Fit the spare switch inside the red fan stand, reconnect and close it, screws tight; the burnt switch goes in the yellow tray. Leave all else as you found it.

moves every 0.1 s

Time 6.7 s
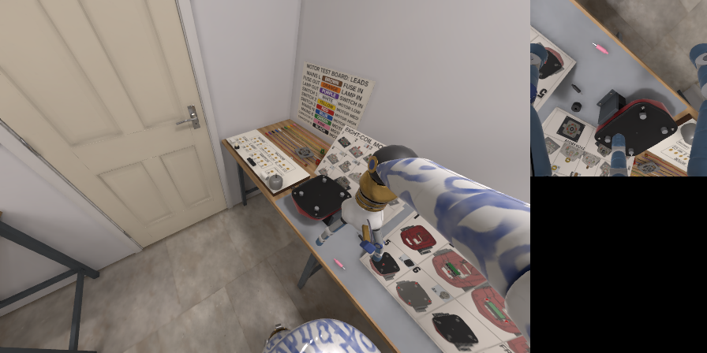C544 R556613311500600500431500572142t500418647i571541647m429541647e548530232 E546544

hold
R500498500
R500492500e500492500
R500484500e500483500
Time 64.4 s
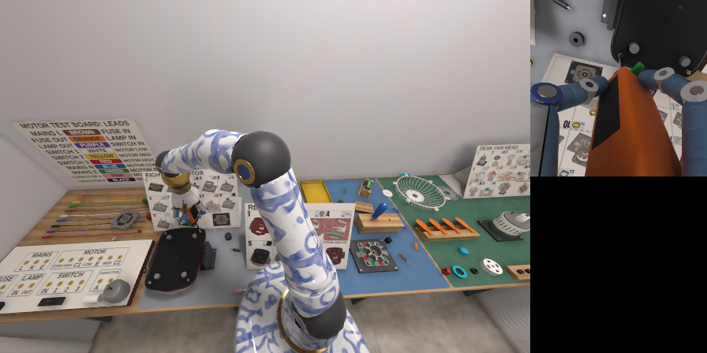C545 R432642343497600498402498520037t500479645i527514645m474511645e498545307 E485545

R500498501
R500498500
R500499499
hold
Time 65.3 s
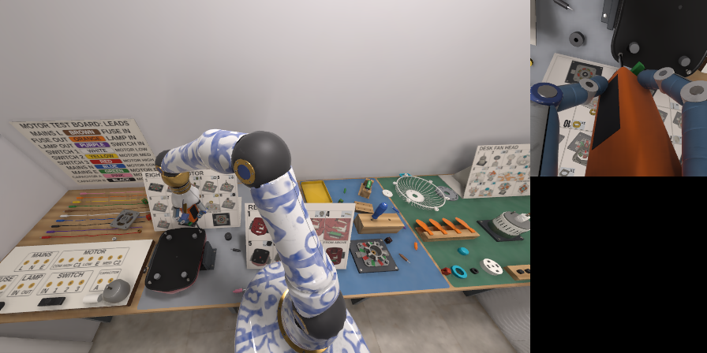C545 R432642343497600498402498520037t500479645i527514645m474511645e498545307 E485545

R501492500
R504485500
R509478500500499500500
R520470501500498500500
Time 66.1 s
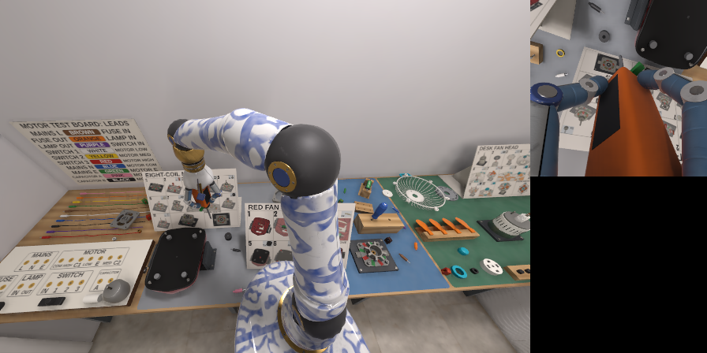C545 R450618345496600498401497516037t500479645i527514645m474511645e511536295 E485545

R540457503499497499500
R539458503
R540460504500498499500
R544468504500497499500
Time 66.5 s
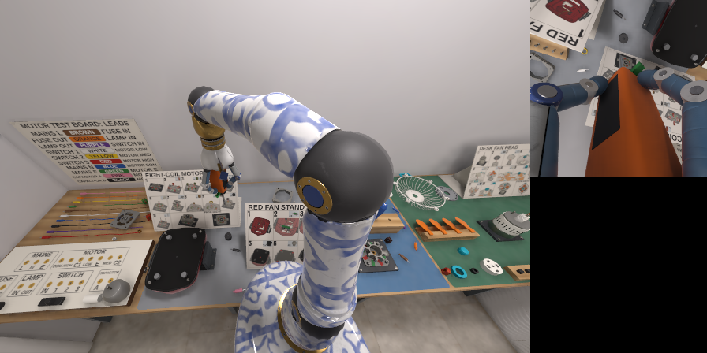C545 R465602346497600498401497513037t500479645i527514645m474511645e519532285 E485545

R548478505499497499500
R553488505499497500500
R556495505500497500500
R557499505500497499500
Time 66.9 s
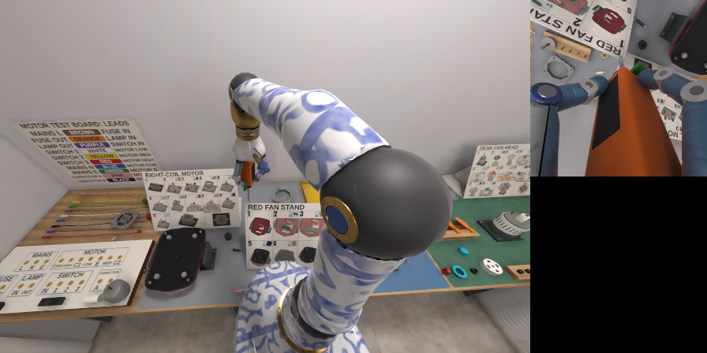C545 R490596348496600498400496508037t500479645i527514645m474511645e524530275 E485545

R557499506
R557499506500498499500
R558499506500497499500
R557500505500497499500
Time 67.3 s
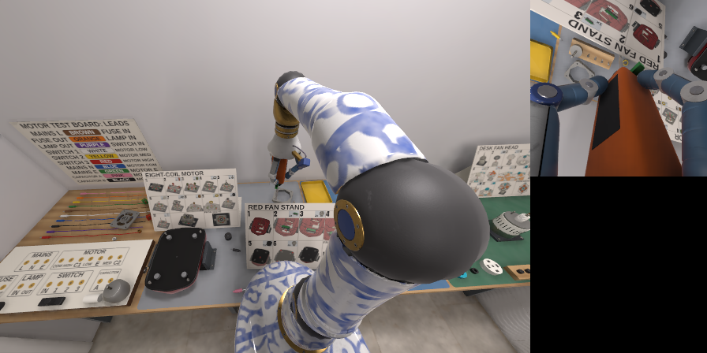C545 R511596351497600498400497504037t500479645i527514645m474511645e527530271 E485545

R557500506500497499500
R558499506500497499500
R558499505500498499500
R557499505500498499500
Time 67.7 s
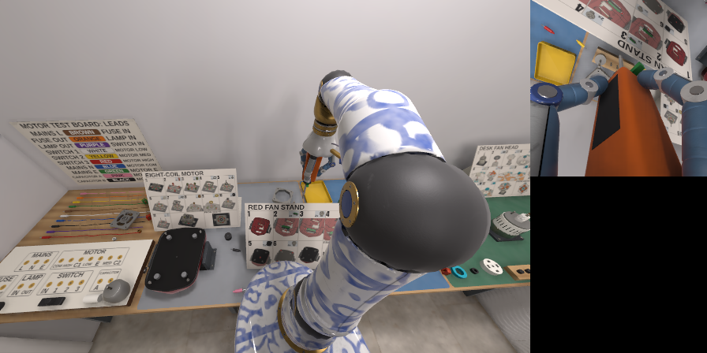C545 R539596353497600498400497500037t500479645i527514645m474511645e528530273 E485545

R557499506500497499500
R557499506500497499500
R557499506500498499500
R557499506500498499500
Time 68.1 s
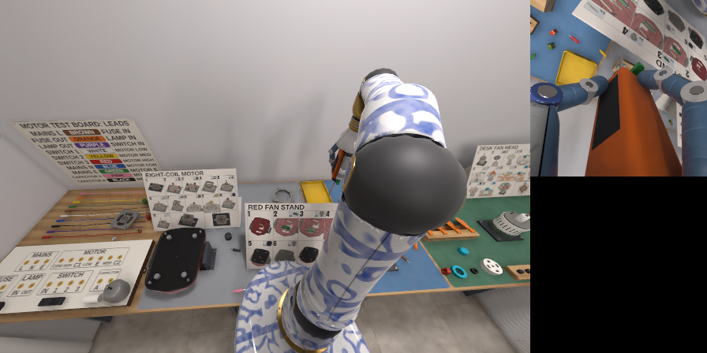C545 R564596355497600497400497496037t500479645i527514645m474511645e532531281 E485545

R557500506500497499500
R557500506500497499500
R557500506500497499500
R557502506500497499500
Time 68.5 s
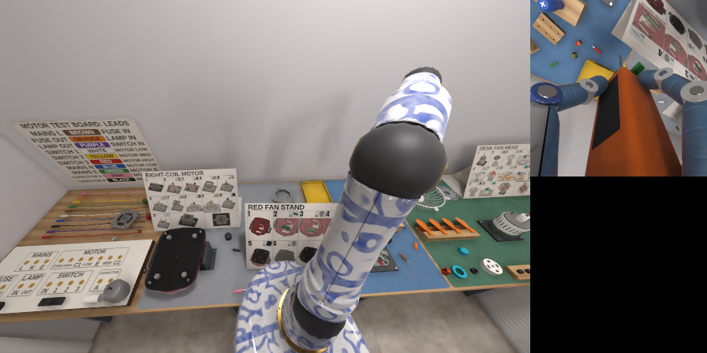C545 R585596358497600497400496492037t500479645i527514645m474511645e539534293 E485545

R556506506501498498500
R555512506501498498500
R555516506500497499500
R554518506500497499500
